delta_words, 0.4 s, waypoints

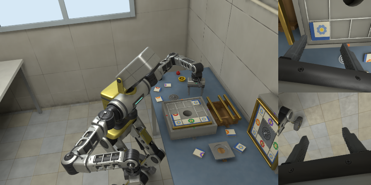R -90 999 584, 0 100 0, 9 0 -100, 74. L 314 999 1246, 0 100 0, -99 0 17, 74. Base. Camera 1161, -5 61 79, 100 8 0

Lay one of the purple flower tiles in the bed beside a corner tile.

R right 0 tipaway 0 L right 0 tipaway 0 B517502644
